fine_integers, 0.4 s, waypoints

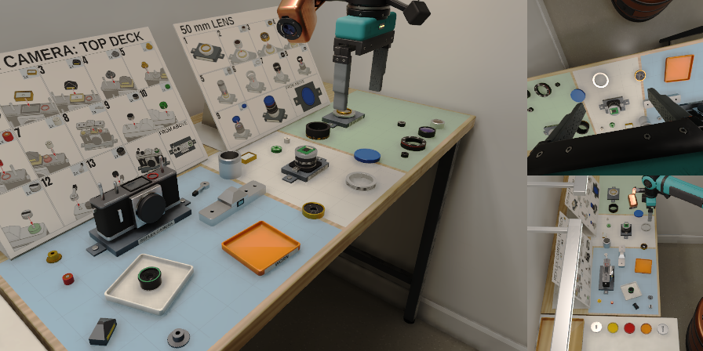R 605 -381 201, 0 0 -100, 0 100 0, 110. Camera 305 229 419, 56 -67 -49, -77 -64 -1
60517,-38079,20074,-10,-31415,-6,11000

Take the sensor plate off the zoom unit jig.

61190,-38560,19055,-10,-31415,-6,11000
